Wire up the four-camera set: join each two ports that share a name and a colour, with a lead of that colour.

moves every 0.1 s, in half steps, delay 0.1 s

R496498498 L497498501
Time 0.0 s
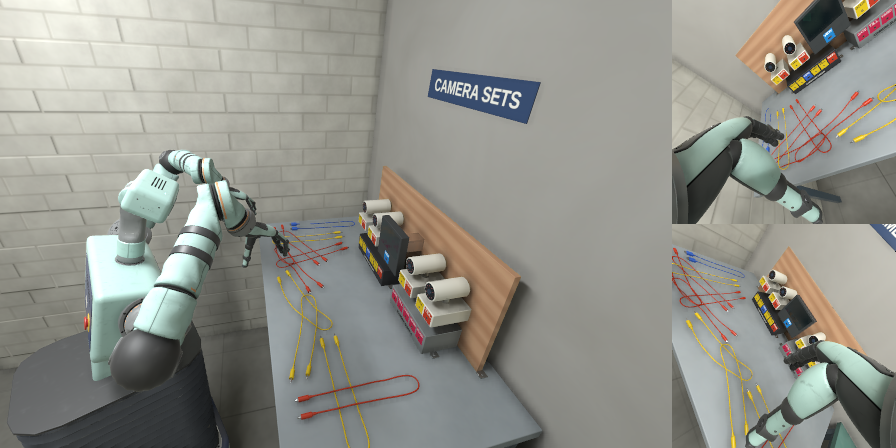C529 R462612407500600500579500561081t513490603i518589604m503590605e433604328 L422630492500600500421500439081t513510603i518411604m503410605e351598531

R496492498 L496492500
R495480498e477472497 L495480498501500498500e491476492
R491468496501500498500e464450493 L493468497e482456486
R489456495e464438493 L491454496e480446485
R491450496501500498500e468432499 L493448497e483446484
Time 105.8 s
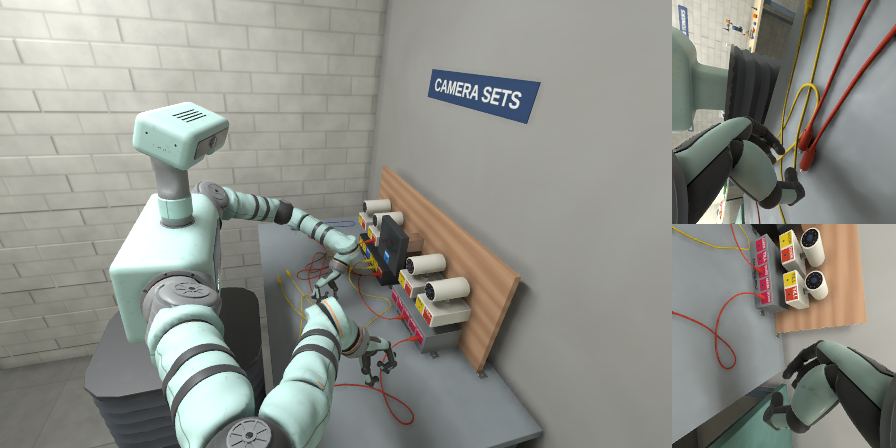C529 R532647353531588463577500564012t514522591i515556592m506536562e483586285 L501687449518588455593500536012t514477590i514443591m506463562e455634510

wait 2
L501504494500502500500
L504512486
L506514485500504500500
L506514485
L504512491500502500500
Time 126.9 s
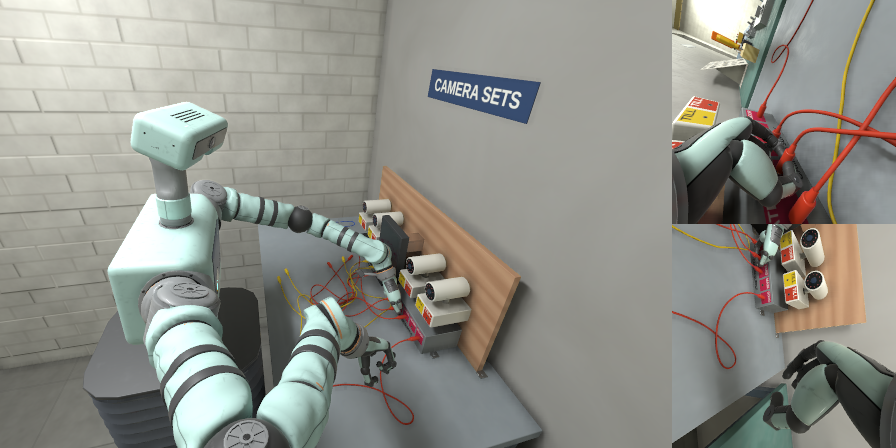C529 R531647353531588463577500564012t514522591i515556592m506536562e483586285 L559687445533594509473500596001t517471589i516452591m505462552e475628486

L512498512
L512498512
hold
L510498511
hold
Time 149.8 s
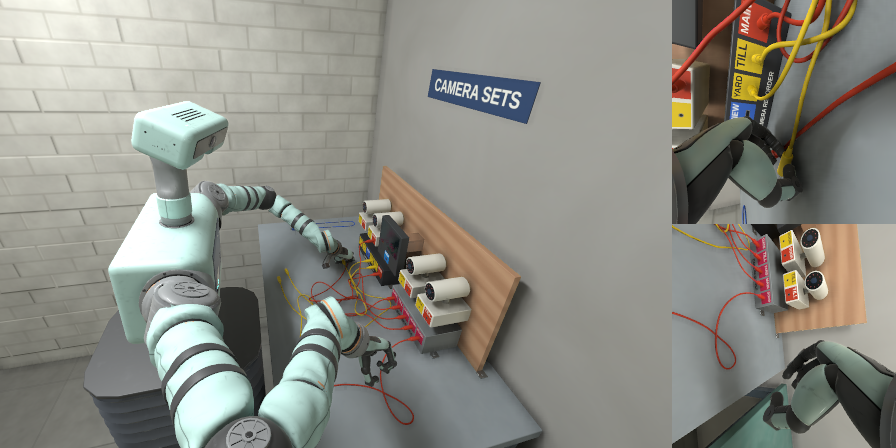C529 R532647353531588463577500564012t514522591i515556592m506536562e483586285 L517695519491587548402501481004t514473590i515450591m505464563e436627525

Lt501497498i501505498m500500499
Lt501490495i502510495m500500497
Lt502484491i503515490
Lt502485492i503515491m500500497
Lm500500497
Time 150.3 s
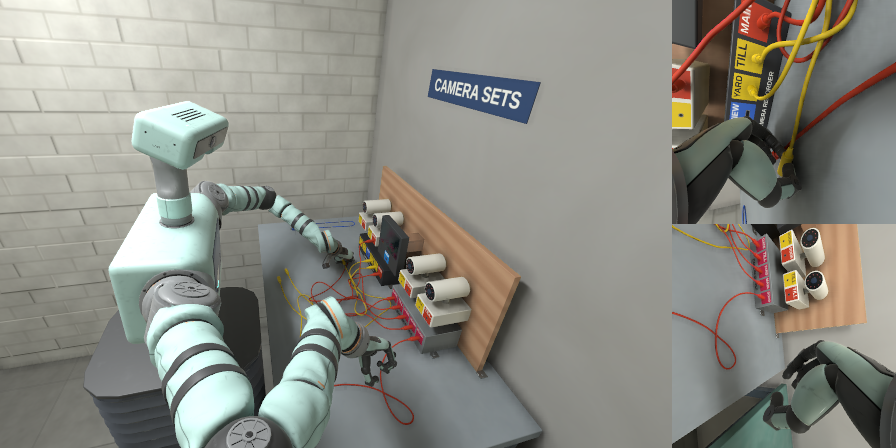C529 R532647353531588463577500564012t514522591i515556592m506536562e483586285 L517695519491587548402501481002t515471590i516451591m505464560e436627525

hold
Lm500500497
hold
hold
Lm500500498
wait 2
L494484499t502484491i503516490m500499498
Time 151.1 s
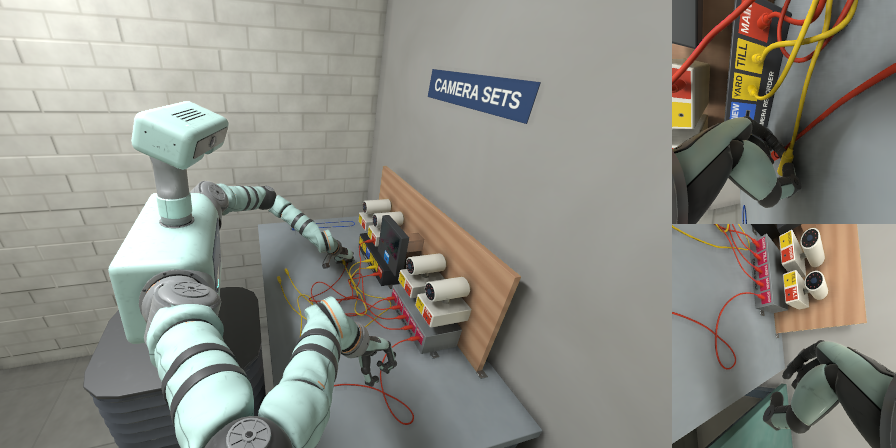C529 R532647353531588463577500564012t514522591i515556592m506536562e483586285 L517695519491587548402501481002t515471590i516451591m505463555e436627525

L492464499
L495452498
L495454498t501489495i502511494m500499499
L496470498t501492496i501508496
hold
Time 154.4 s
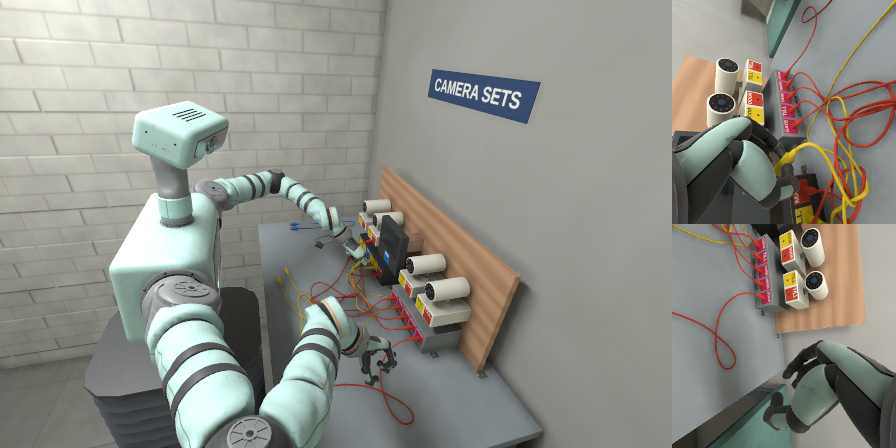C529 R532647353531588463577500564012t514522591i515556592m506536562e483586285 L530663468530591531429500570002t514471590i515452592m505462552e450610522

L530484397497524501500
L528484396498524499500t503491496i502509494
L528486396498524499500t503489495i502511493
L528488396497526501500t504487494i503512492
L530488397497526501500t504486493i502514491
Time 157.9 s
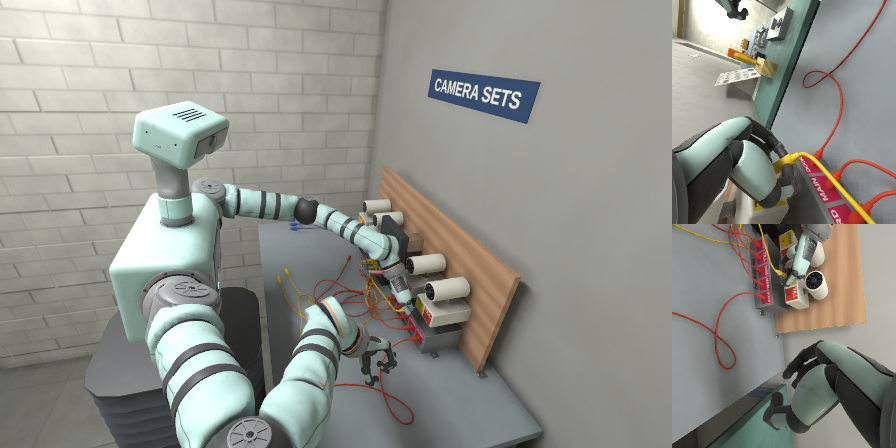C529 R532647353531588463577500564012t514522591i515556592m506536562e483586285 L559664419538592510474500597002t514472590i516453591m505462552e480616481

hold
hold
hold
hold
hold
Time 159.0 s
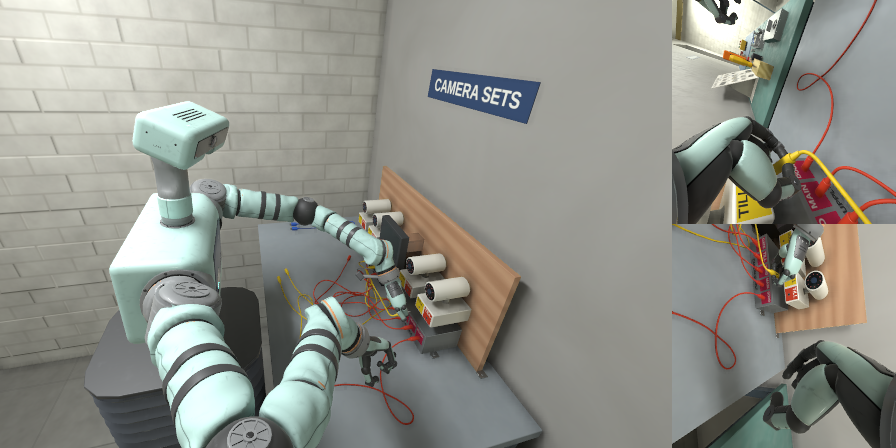C529 R532647353531588463577500564012t514522591i515556592m506536562e483586285 L555671418540591511475500597002t515472590i516453591m505462552e478620484

L456580492501498492500
L459576493503498493500
L467564495501500494500
L477552497501500494500
L484538497t505487494i502511492
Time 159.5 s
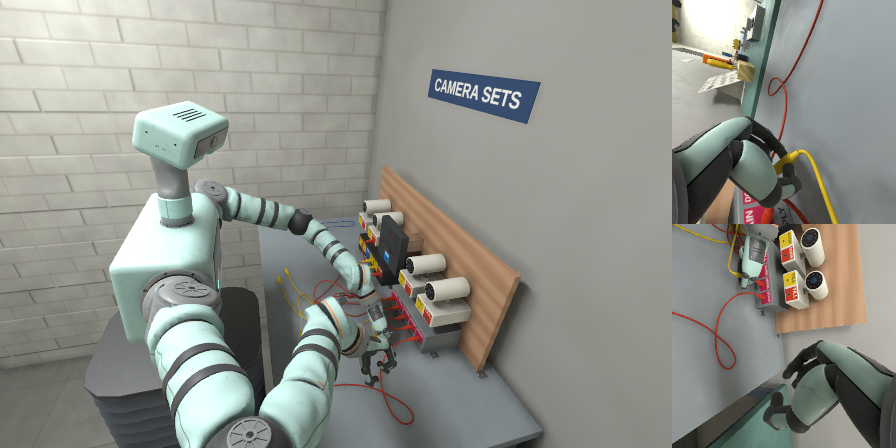C529 R532647353531588463577500564012t514522591i515556592m506536562e483586285 L545691416546588512474500597002t515472590i516453591m505462552e473633485

L490520498501498498500t502495499i501504498
L496506500501498498500t500501500i500499500
Lt500501500
Lt501501500i499498500
Lt502502500i499498500
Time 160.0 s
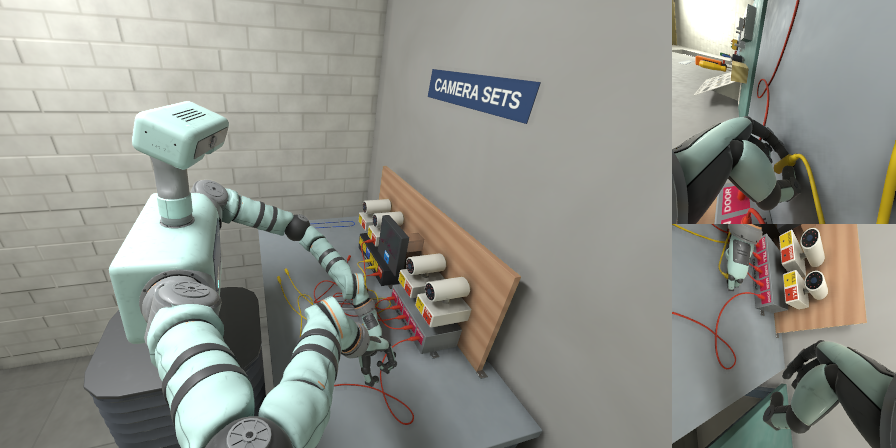C529 R532647353531588463577500564012t514522591i515556592m506536562e483586285 L544695415547587513474500597004t513474590i516452592m505462552e472635484

Lt502506500i499493500m500501501
Lt502507500i499491499m500501505
Lt501507500i498491499m500502506
Lm500501507
L497494501t500498500i499499500m500500506
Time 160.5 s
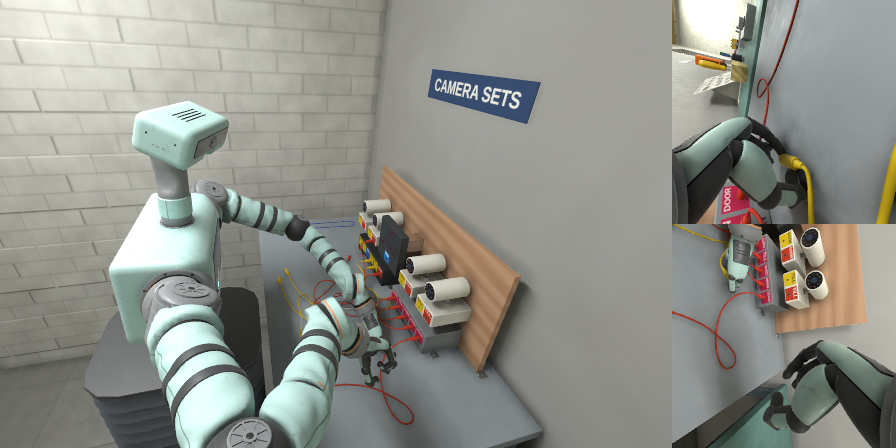C529 R532647353531588463577500564012t514522591i515556592m506536562e483586285 L544695415547587513474500597016t514482590i514442591m505464557e472635484

L497482501i501503500
L497468501t500490497i501510497m500499500
L497462501t500497500i500501500m500500501e509474508
L497464503t500495499i500504499m500500499
L497476501t500502501i499496502m500500501
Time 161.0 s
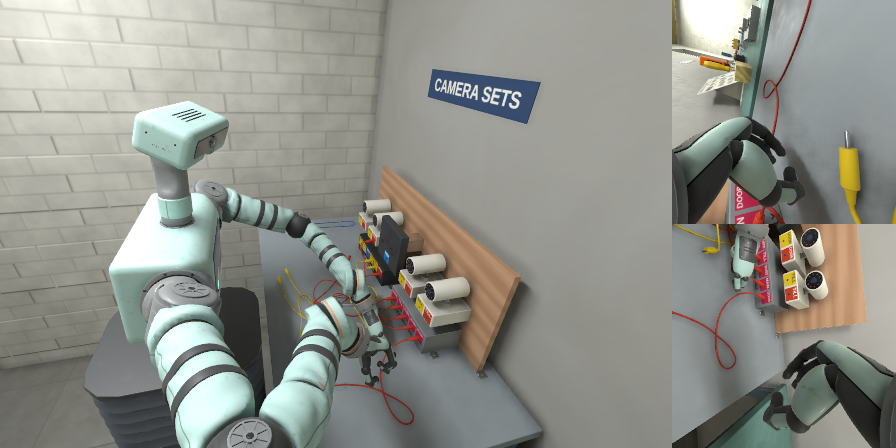C529 R532647353531588463577500564012t514522591i515556592m506536562e483586285 L544689415547587513474500596008t514476589i515446590m505463561e473631487

Lt500502501
hold
hold
L482486501
L468474503
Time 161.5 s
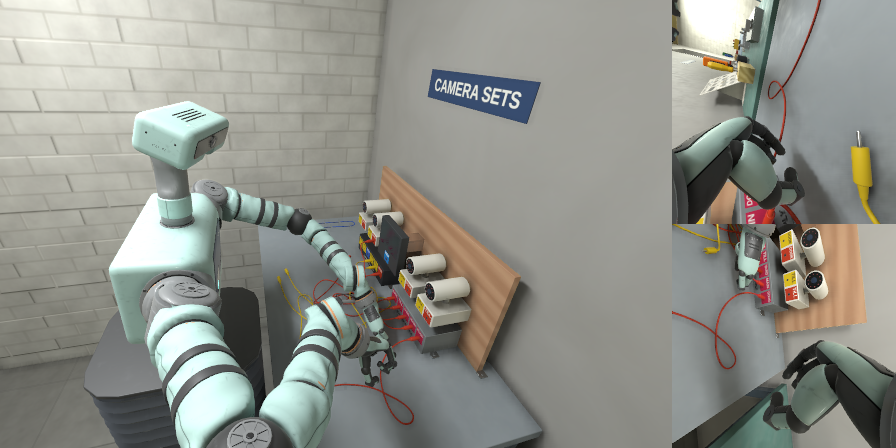C529 R532647353531588463577500564012t514522591i515556592m506536562e483586285 L544687415547587513474500596012t514477591i514443592m505463562e473630488

L462466516500496500500
L460462533500492500500
L465464561500482500500
L471472586500472500500
L473484597500468500500
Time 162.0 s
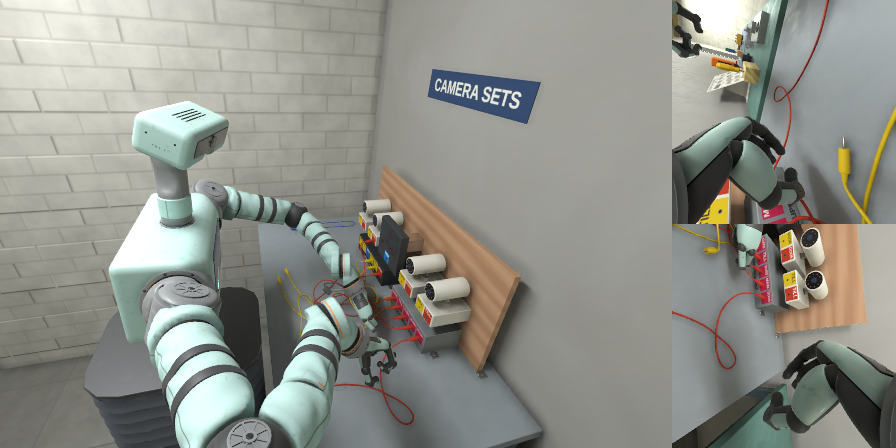C529 R532647353531588463577500564012t514522591i515556592m506536562e483586285 L534678425546587518464500593012t514478591i514443592m505463562e465629502

L475492598500464500500
L476494590499452502500
L475492578499444502500
L465478574502450501500
L453464578503460499500
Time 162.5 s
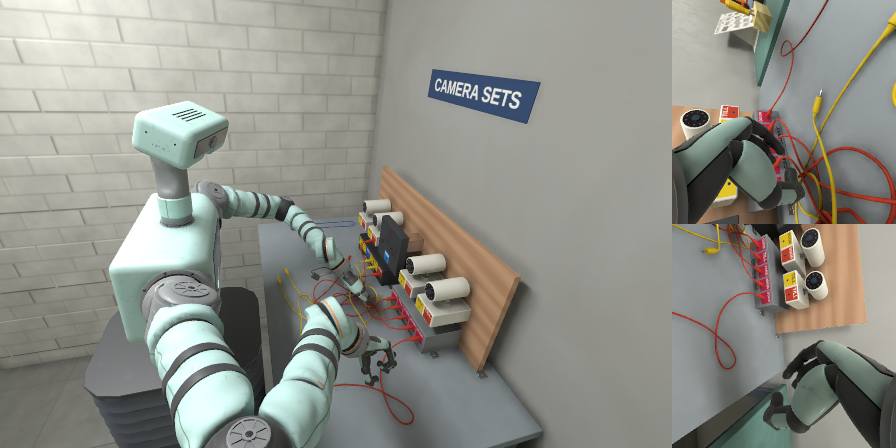C529 R532647353531588463577500564012t514522591i515556592m506536562e483586285 L526676450534588534429500570012t514478591i514443592m505463562e453631513

L448456580501468498500
L446454579500474500500
L446454579501478503500
L447454577501480503500
L447454575502480501500
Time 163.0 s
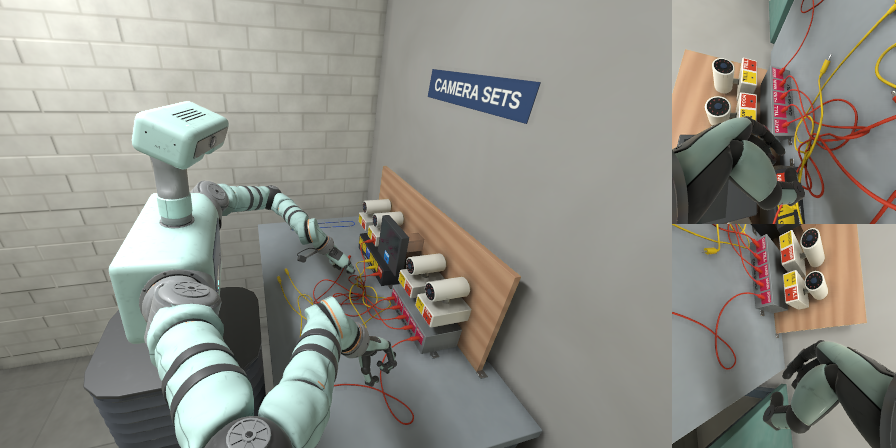C529 R532647353531588463577500564012t514522591i515556592m506536562e483586285 L512664472524587542413500549012t514478591i514443592m505463562e437621527

L447452577502480501500
L446452574499478502500
L446454573499478502500
L454458565502480501500
L462464553502480501500
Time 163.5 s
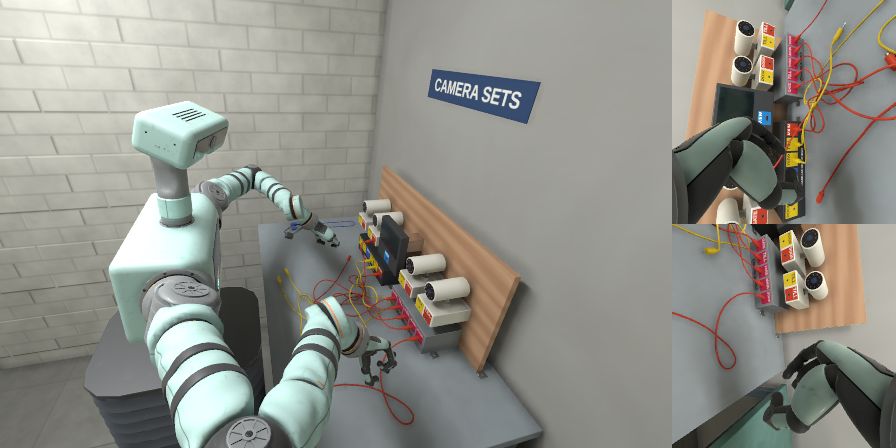C529 R532647353531588463577500564012t514522591i515556592m506536562e483586285 L497652492516587546405500531012t514478591i514443592m505463562e418604534

L472472540500480500500
L481480529500480500500
L489488515
L497494503500496500500
L498498499
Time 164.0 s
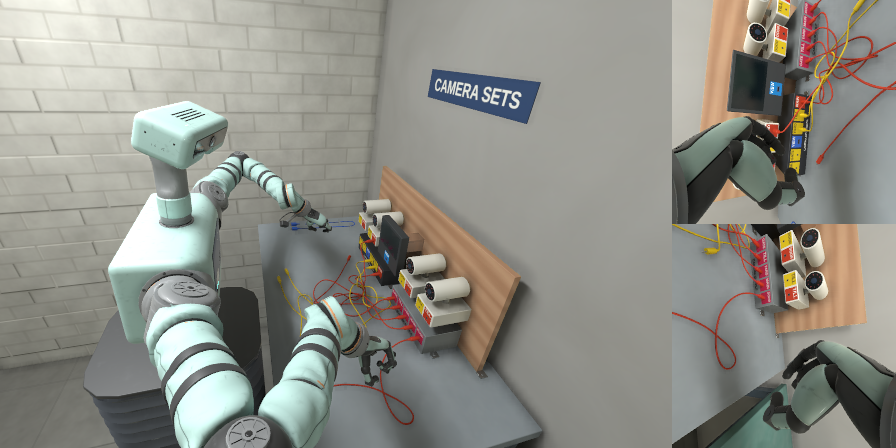C529 R532647353531588463577500564012t514522591i515556592m506536562e484586285 L491647500509587548401501517012t514478591i514443592m505463562e412597535

hold
hold
R500500500502502501500
R508508506504508506500
R519520512506516511500
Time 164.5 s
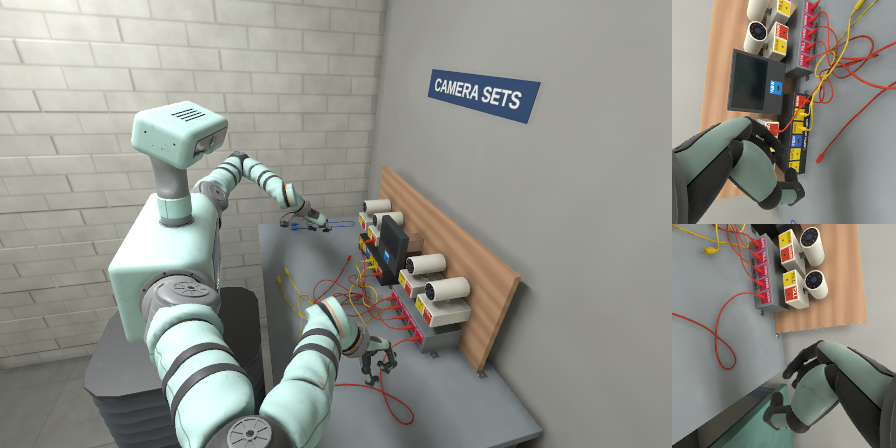C529 R532648354528589463578501562012t514522591i515556592m506536562e485587286 L491647500509587548401501517012t514478591i514443592m505463562e412598535

R526532520506524516500
R530544531506532520500e563524550
R533552540507540525500e573522569
R530556552504546526500e576526586 Le501496498
R524558565499550523500e576532605
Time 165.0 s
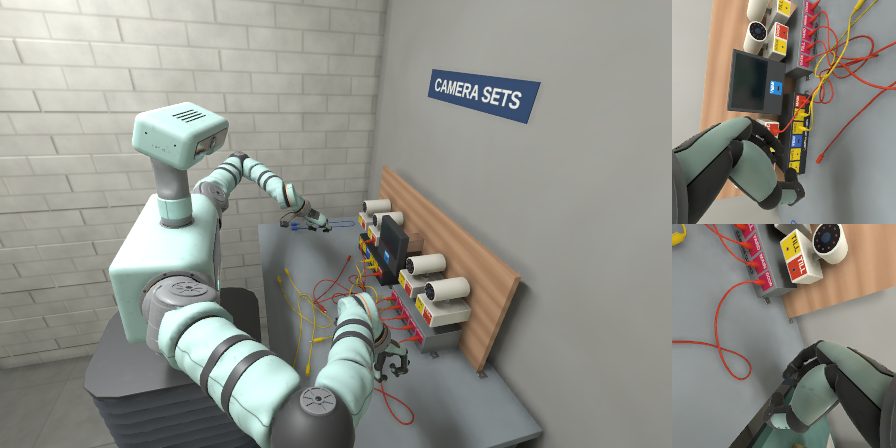C529 R540662364496593464593517533012t514522591i515556592m506536562e502594302 L492647500508587548401500517012t514478591i514443592m505463562e412598535

R517554575493552521500e570528620 L497494501500500500500
R508554582488554517500e560528638
R500544590484554511500
R493534595481552503500
R485524598480548496500
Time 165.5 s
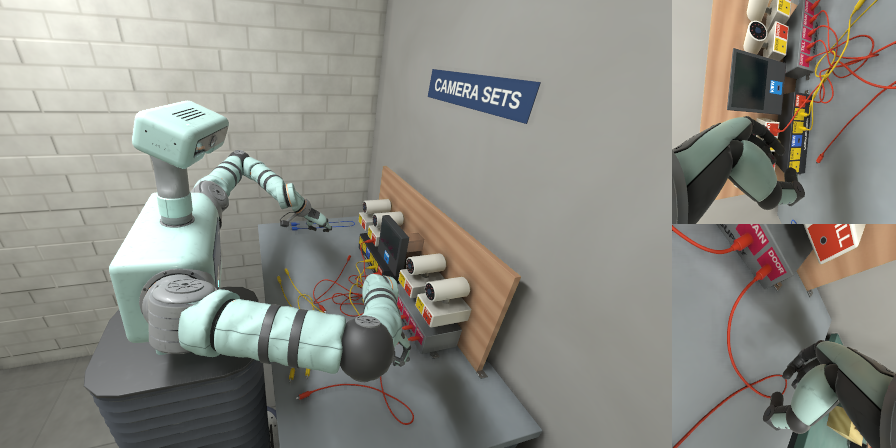C529 R541676387464586464593531481012t514522591i515556592m506536562e516600341 L492647500508587548401500517012t514478591i514443592m505463562e412597535

R479512598481544489500
R474502595480540485500
R468496589482534481500
R467492580487528479500e460516611
R468488569492522479500e460514587
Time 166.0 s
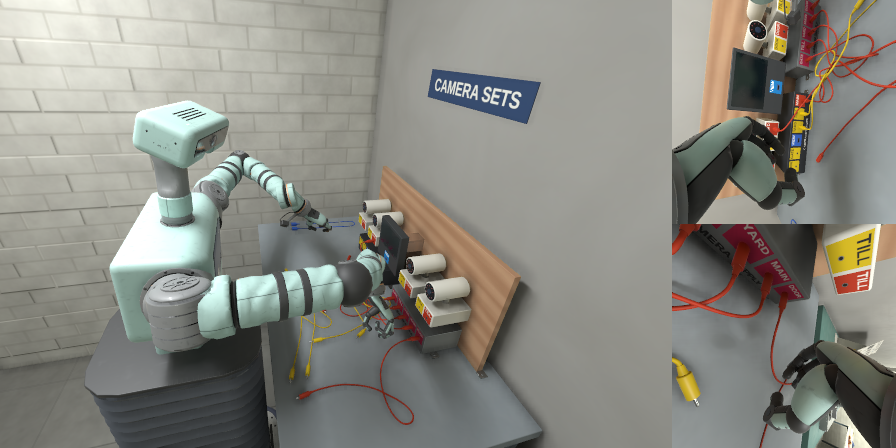C529 R534677413463585462582511444012t514522591i515556592m506536562e509603379 L491647500508588548401500517012t514478591i514443592m505463562e412597535

R470488554495518482500
R476488540496512485500
R484492526498508490500
R491494511500504496500
R496496500
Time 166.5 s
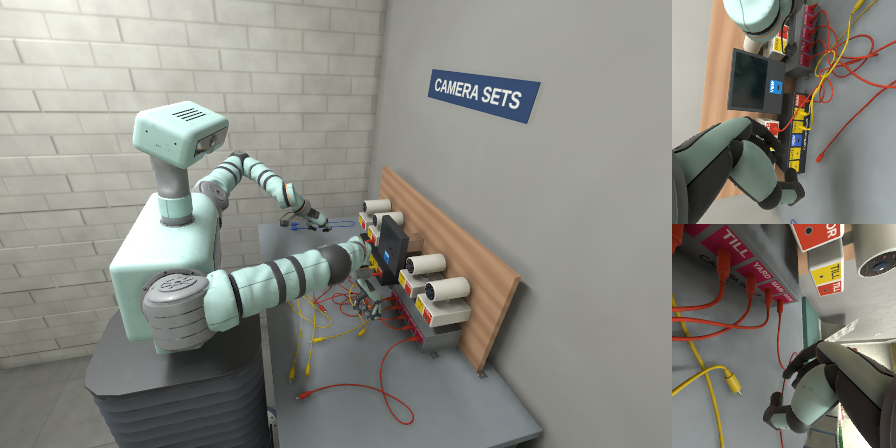C529 R528675423468587463576500435012t514522591i515556592m506536562e501604391 L491647500508588548401500517012t514478591i514443592m505463562e412597535

hold
hold
hold
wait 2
R498496495
R499496493
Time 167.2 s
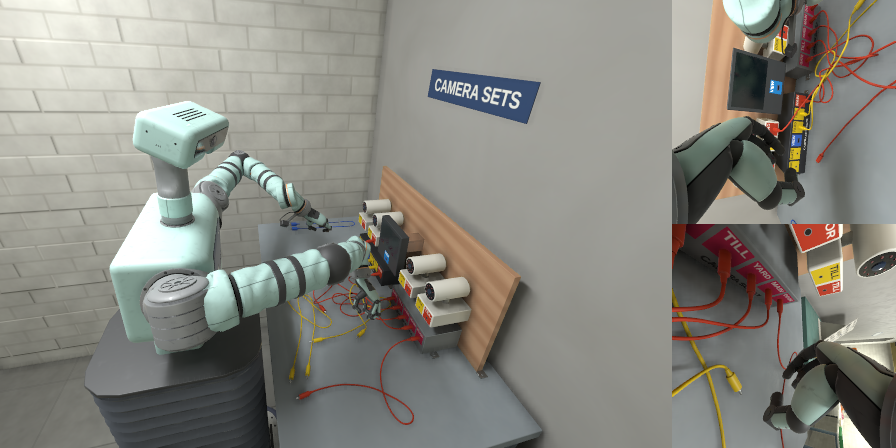C529 R528675423469587463576500435012t514522591i515556592m506536562e502604391 L491647500508588548401500517012t514478591i514443592m505463562e412597535

hold
hold
hold
R497520497
R497544497
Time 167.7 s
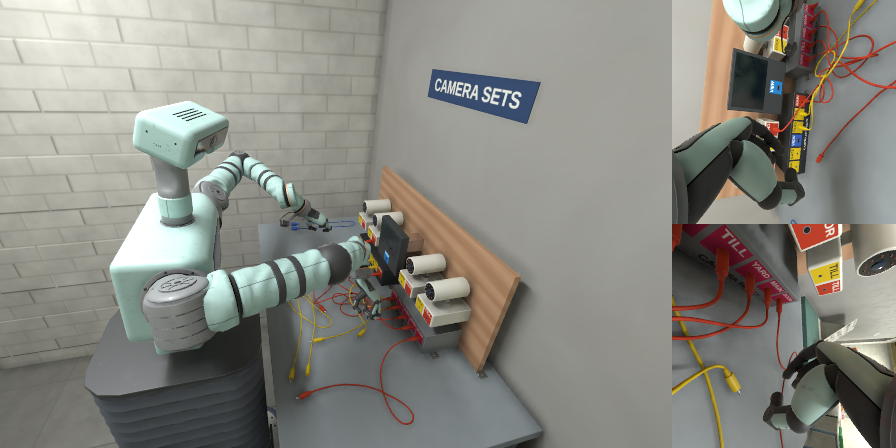C529 R529677423469587463576500435012t514522591i515556592m506536562e502605391 L491647500508588548401500517012t514478591i514443592m505463562e412597535

R497552497
R498548499
R498528499e488536503
R497506497e499516497
Re501504498
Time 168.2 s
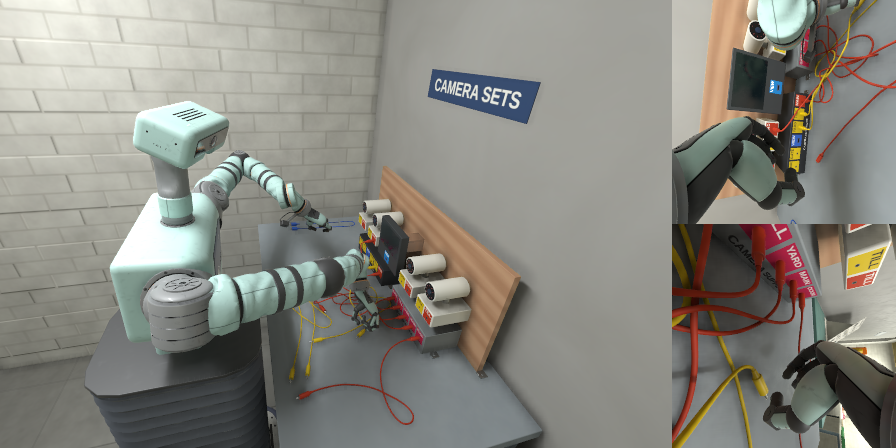C529 R528687423468587463576500435012t514522591i515556592m506536562e499615392 L491647500508588548401500517012t514478591i514443592m505463562e412597535

hold
R499498497
R501510498500498500500
R501524498500496500500e486536503
R499526497e485540500
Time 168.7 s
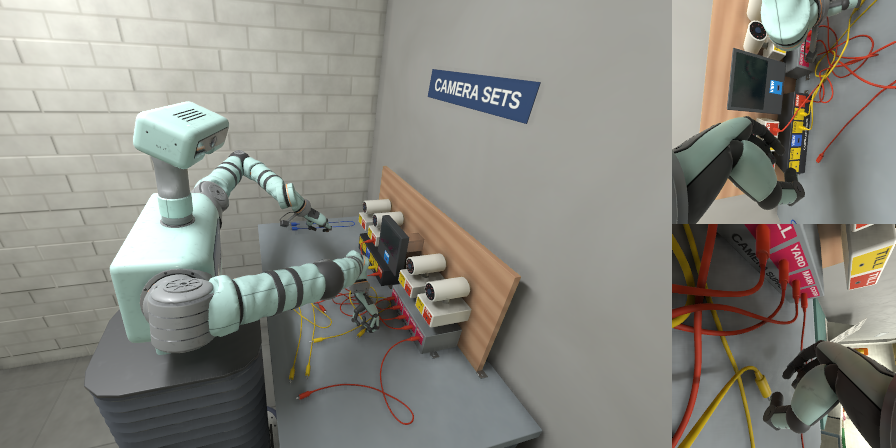C529 R529690423469587462577500437012t514522591i515556592m506536562e498618392 L491647500508588548401500517012t514478591i514443592m505463562e412597535

R497522497501498498500t500503500i500497500e486532503
R497518497t500505500i500495500e488524503
R497510497e489518504
R499504497i500495500e493514501
R499498497i501495500e496508500
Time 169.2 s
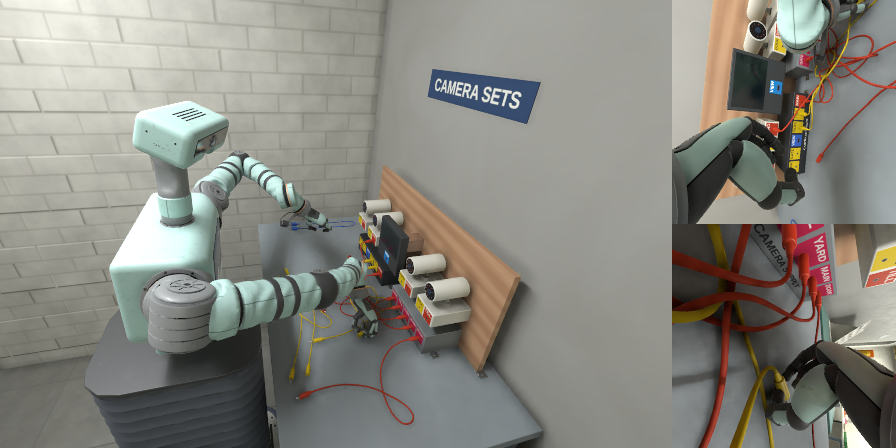C529 R529695423470588462578500437005t514527591i515552592m506536562e495624392 L491647500508588548401500517012t514478591i514443592m505463562e412597535

Rt501501500i501495500
R497498497t500498500i500499500
Rt501504497i501496497m500500499
Rt501510494i502491494m500500497
Rt502515492i503487492
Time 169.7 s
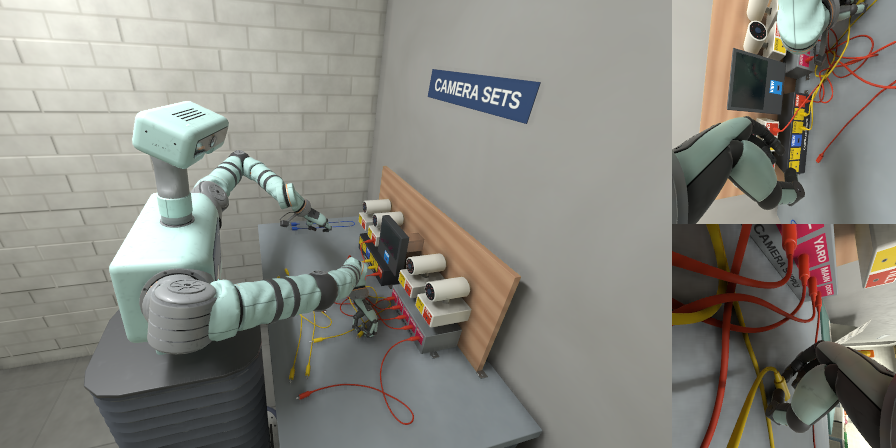C529 R529695423470588462578500437003t515527590i516548591m506536561e495624392 L491647500508588548401500517012t514478591i514443592m505463562e412597535

Rt502512494i502489494m500500497
Rt501509496i501491495m500500497
Rt501504498i501495497
Ri501496498m500500497
hold
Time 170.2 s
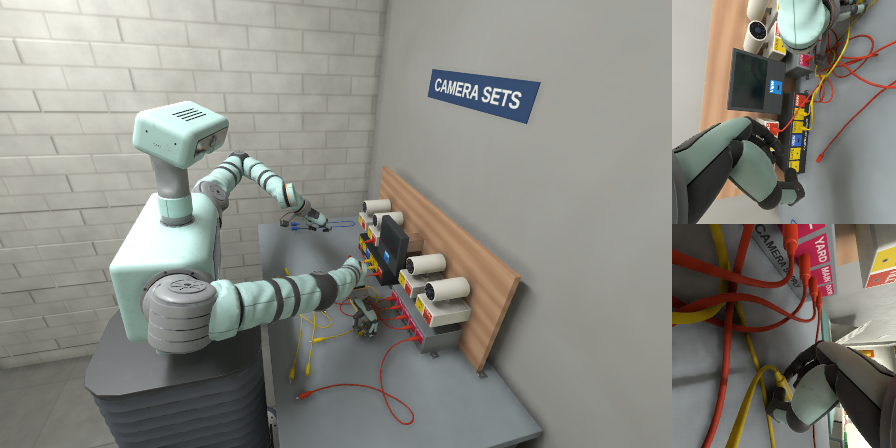C529 R529695423470588462578500437002t515528589i516548591m506537557e495624392 L491647500508588548401500517012t514478591i514443592m505463562e412597535

R497494497m500500497
R496478494i501495497
R496462494t500507498i501493497
R490446489m500501499
R482436481502494501500
